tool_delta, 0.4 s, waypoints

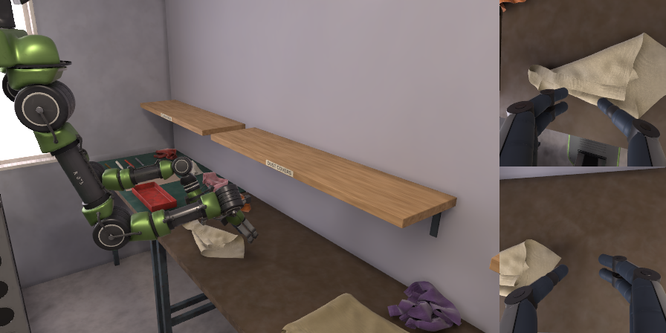R -12 671 1210, 41 85 33, 61 1 -79, 44, tips 0 -30 145, 12 31 146, -12 31 146. L -201 716 1426, 7 94 34, 53 26 -81, 42, tips 0 30 146, 12 -29 147, -12 -29 147. Base. Camera 1607, 0 33 94, 100 0 0

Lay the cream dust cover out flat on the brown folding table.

R510566514499497500501t500499500i500499500m500499500 L501582523513479507492t500495499i500505499m500504499
